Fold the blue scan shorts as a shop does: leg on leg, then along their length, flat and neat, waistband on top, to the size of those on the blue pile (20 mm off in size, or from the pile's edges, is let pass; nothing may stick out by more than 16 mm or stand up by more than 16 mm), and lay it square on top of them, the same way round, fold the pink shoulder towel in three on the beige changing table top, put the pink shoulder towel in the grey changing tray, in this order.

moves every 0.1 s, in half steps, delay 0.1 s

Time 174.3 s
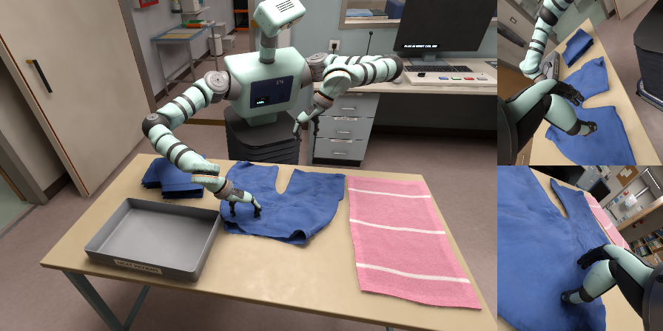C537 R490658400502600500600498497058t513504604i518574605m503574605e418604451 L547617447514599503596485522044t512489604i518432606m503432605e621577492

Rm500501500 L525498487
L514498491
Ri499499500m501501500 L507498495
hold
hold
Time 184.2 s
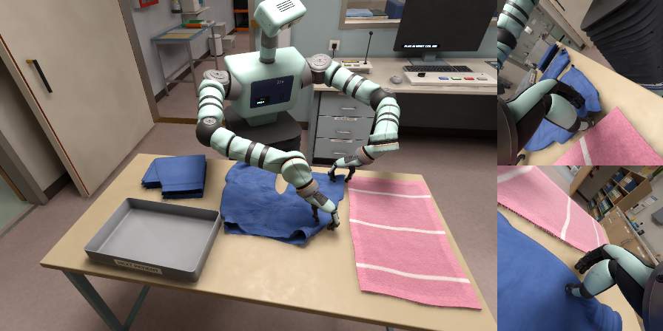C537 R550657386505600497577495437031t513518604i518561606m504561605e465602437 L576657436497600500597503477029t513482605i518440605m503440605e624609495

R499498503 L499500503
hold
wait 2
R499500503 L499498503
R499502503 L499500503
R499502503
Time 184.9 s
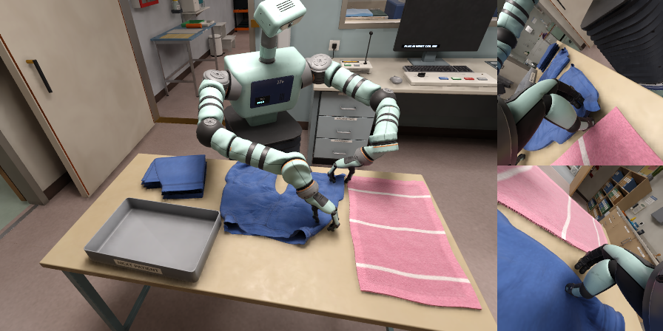C537 R550658386505600497577495437031t513518604i518561606m504561605e466603437 L576658436497600500597503477029t513482605i518440605m503440605e624609495

R499502503
R499504503 L499500503
hold
R499502503 L500500500
hold
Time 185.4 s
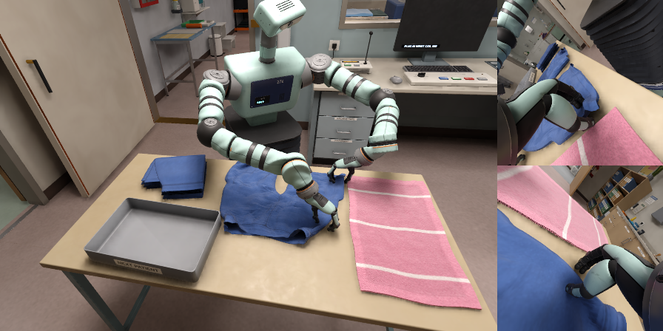C537 R550658387505600497577495437031t512518604i518561606m504561605e466603437 L576658436497600500597503477029t513482605i518440605m503440605e624610495

hold
Rt501500501
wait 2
Rt501505500i500494500m500496500 Lt500494500i500504500m500504500
Rt501506500
R498502501i500494500m500495500 Lt500494500i500504500m500504500
Rt500505500i500494500m500495500 Lt500495500i500504500m500504500
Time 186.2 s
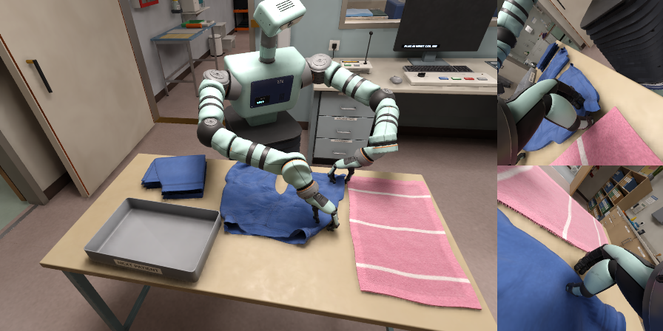C537 R550658387504600497577495437025t512520605i518557606m504558605e466603437 L576658436497600500597503477023t513478605i518443605m503442605e624610495

R498502501498500501500t500505500i500494500 Lt500495500i500504500m500504500
Rt500505500i500494500m500495500 L499500503t500495500i500504500m500504500
R499502503t500506499i500493499m500495500 Lt500495500i500505500m500505500
Rt500506499i500493499m500495500 Lt500495500i500505500m500505500
Rt500506500i500494500m500495500 L500502500t500494500i500505500m500505500
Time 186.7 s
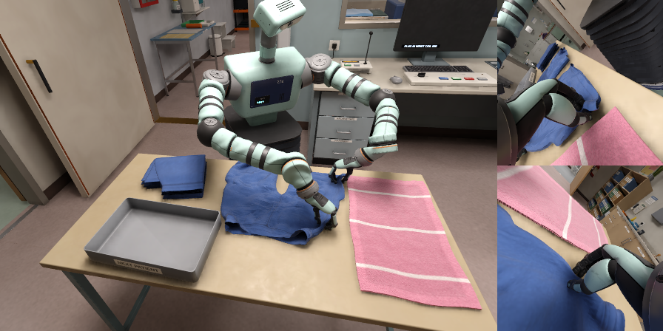C537 R550658387504600497577495437012t512525605i518549606m504551605e466603437 L576658436497600500597503477011t513471605i518448605m503447605e624610495

R500502500i500495500m500495500 Lt500494500i500505500m500505500
R500504500t500505500i500494499m500495500 Lt499493500i500505500m500505500
Rt500507499i500494498m500495500 L501500502t500492499i500506500m500505500
Rt501503499m500495500 Lt500491498i500507499m500506499
Rm500495500 Lt500495498i500508498m500507499
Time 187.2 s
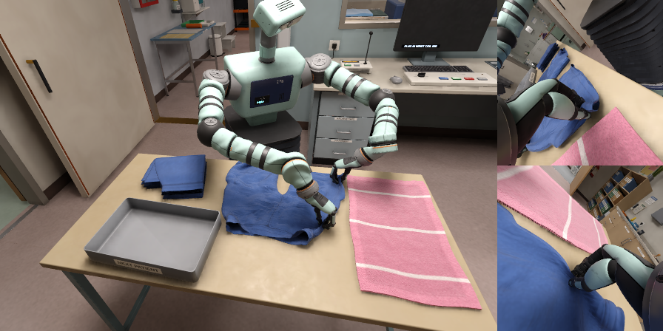C537 R550658387504600497577495437002t512529605i518542606m504544605e466603437 L576658436497600500597503477002t513467606i518453606m503453606e624610495

Rt501504499i500498499 Lt500492498i500505498m500502499
Rt502520493i498490496m500495497 Lt502474490i498515494m501507496
Rt505535482i497480489m500491493 Lt505458479i497524488m501511493
Rt508544471i496472482m501486490 Lt509450467i497532480m501516490
hold
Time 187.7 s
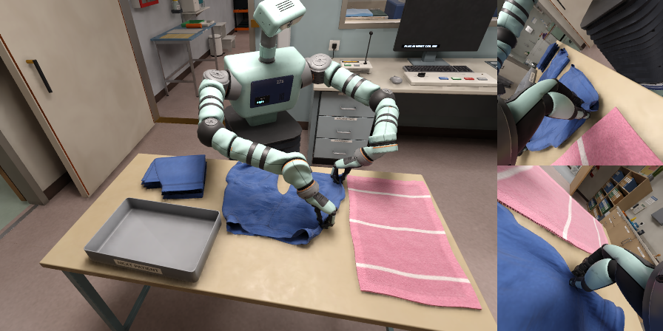C537 R551658387504600497577495437000t512531605i517542605m505541605e466604437 L576658436497600500597503477000t511466606i515454606m503455606e624610495

Rm499486491 L501500502
hold
R496504501t508541472i496472481m501486491 L501502502i496532480
hold
Rt508541472
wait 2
R496500499 L499498503
R494496502 L497492503
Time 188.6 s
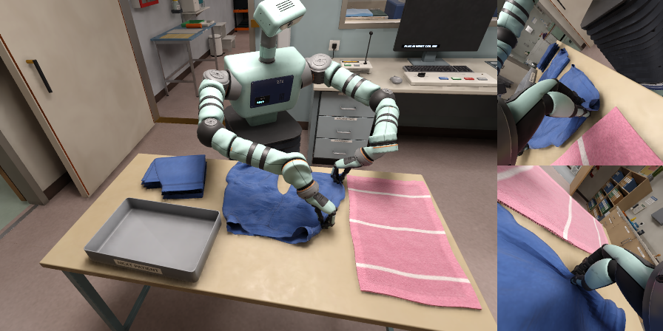C537 R551658387504600497577495437000t511533604i518541605m504541605e466604437 L576658436497600500597503477000t513465606i518454607m504455605e624610495

R491486505 L495482504
R486476507500498500500 L491470505499500498500
R482464510500496500500 L485460505
R479458514500496500500 L479454507499500498500
R477458514501494502500i496473482 L474450511
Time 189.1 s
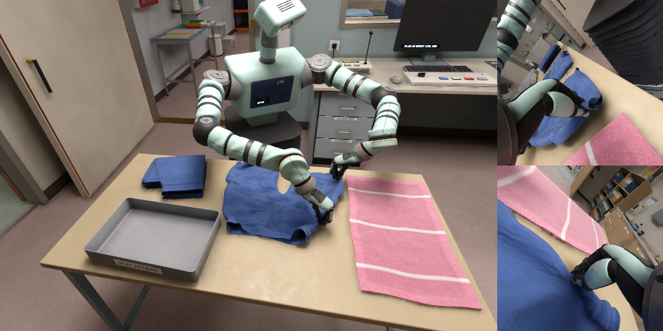C537 R548654388504600497578495438000t511534604i518540605m504541605e462601437 L574652436498600500597502477000t513465606i518454607m504455605e625607495

R475456513503492503500 L470448510502498499500
R470454512503490503500 L468450511
R468456511501490502500 L465450514500498500500
R466458512501492502500 L461450516499498498500
R466460512503492503500 L459454516
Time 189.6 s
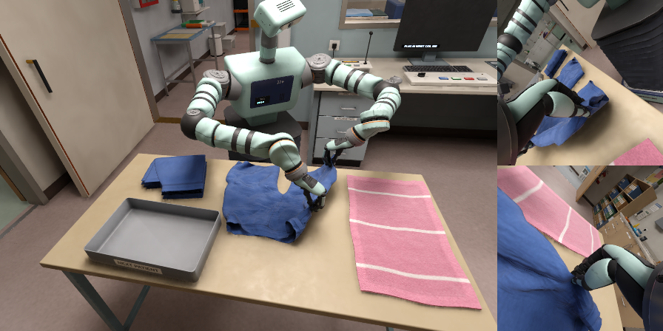C537 R541642391502600498583497444000t511534604i518540605m504541605e454595437 L566639439499600500598501479000t513465606i518454607m504455605e625600494

R466462512503492503500 L457458515500498500500
R464464512503490501500 L457460515500498500500
R462468513503490501500 L455462518499498498500
R460470514501490502500 L453464518499498498500
R458470514501490502500 L452466519499498496500
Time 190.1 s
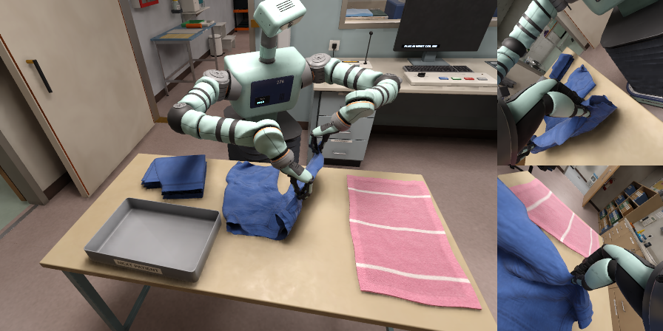C537 R531633394501600500587499451000t510534604i518540605m504542605e445590438 L554628443501600500598499481000t513465606i518454607m504455605e622593491

R458470514501490502500 L450466520501498496500
R457470517500490500500 L447468518501498496500
R453474518500490500500 L447470518499498496500
R453478516500490500500 L446474521499498496500e471472483
R455482516502488499500 L446480521498498494500
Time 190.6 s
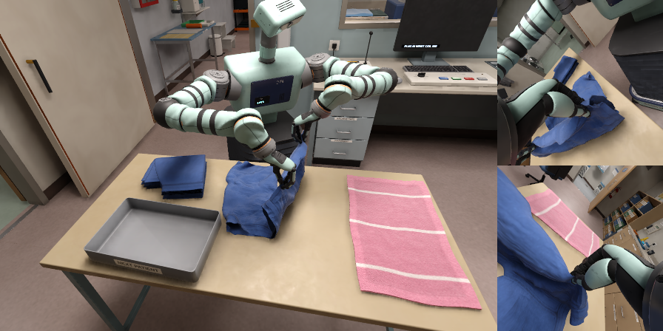C537 R519625397500600500592500460000t510534604i518540605m504542605e433586442 L540619447505600499598495483000t513465606i518454607m504455605e615586486

R457486517502488499500 L448486520498498494500
R457494515499490498500 L450494520498498494500
R457502517499492496500e465500521 L448504520499500492500
R455512518499490496500e462504524 L448514520499500490500
R455518518498490494500e464510523 L448522520499500490500
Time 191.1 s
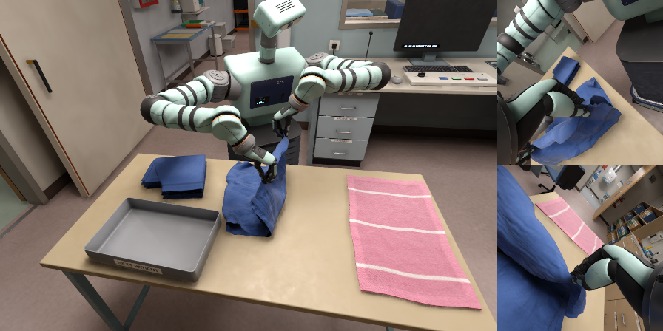C537 R506624401502600499595498469000t510534604i518539605m504542605e422586448 L525618452512599498598488484000t513465606i518454607m504455605e605579481

R457524515500490494500 L450528520498500488500
R458526514500490494500 L451532517496500489500
R459528516497492492500 L453534518497500491500
R461528516498492494500 L454534520499500490500
R463526515500492494500 L455532518499500490500
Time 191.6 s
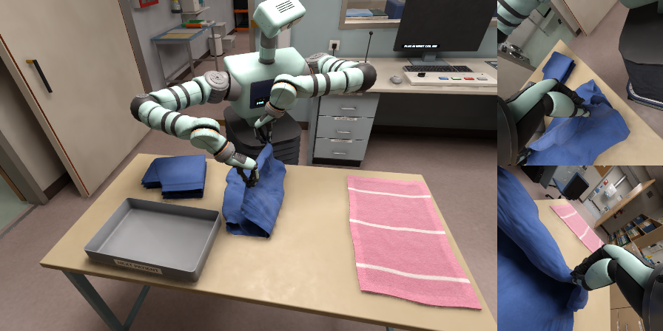C537 R494631405509600498597491478000t510534604i518539604m504542605e411588456 L511626456523597497596477484000t513465606i518454607m504455605e591579476

R463528515500494494500 L457534517497500491500
R465530514498496494500 L457536517497500491500
R465530514498496494500 L459538516497500491500
R467530514500496494500 L462538518497500491500
R469532513500496494500 L465536514497500492500
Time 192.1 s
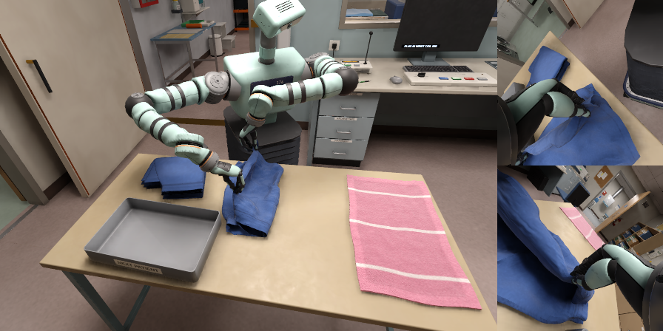C537 R484640408515599497598485484000t510534604i518539604m504542605e404590463 L499637460533594495593467485000t513465606i518454607m504455605e576580474

R472530510498496494500 L469534513500500494500
R478524510499496496500m501484490 L474528511498500494500
R486518507 L482522510498500494500
R491512505501498497500 L490514508
R495504504 L495508504
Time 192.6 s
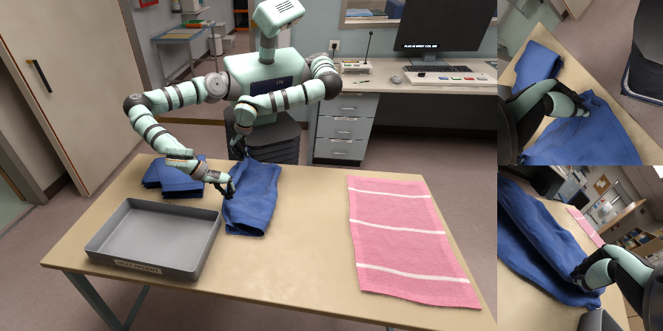C537 R477648411519598497597480487000t510534604i518539604m504542605e401592467 L490646463540592494590460485000t513465606i518454607m504455605e564584474

R499500504 L497502503
hold
hold
R501496502 L503498503499500498500
hold
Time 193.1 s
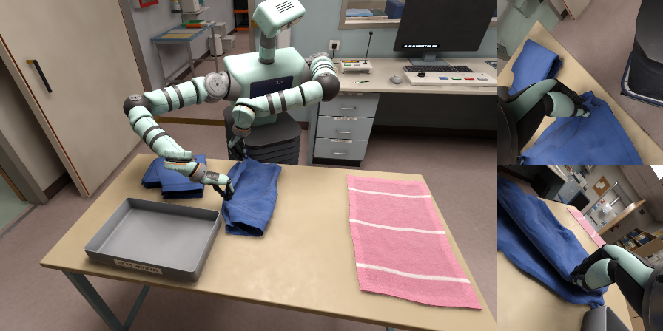C537 R476650411521598498597479488000t510534604i518539604m504542605e400593468 L489648463540592494590460485000t513465606i518454607m504455605e563585474

L501496502
hold
hold
R503496503
hold
hold
